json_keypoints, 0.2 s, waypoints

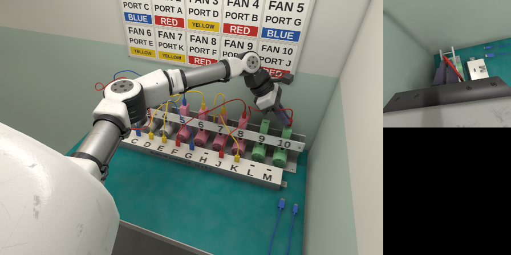R 880 -277 178, 2 -66 -75, -100 -4 0, 7. Base. Camera 186 -261 691, 69 31 -65, 40 -92 -1
{"arm": {"points": [877.4, -198.2, 268.5, 893.4, -276.6, 178.1, 866.7, -277.6, 178.2]}, "base": [0.0, 0.0, 0.000]}

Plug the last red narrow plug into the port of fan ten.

{"arm": {"points": [876.7, -197.8, 262.7, 889.2, -276.2, 172.1, 869.3, -276.9, 172.2]}}
